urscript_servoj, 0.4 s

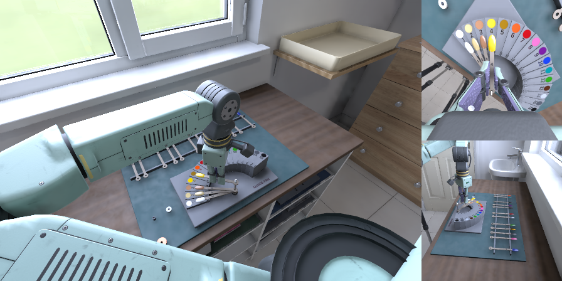R joints -54 106 84 137 75 82 56, 535 -95 87, 0 0 -100, 65 -76 0, 7. Torso joints 610. Base. Camera 273 91 546, 60 -38 -70, -57 -82 -3
servoj([-0.9345, 1.8479, 1.4639, 2.3910, 1.3036, 1.4397, 0.9762])
rq_move(240)
set_torso([0.610])
set_base([0.000, 0.000, 0.0000])

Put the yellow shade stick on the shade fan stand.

servoj([-0.9210, 1.8170, 1.5528, 2.4075, 1.3924, 1.3979, 0.9552])
rq_move(254)
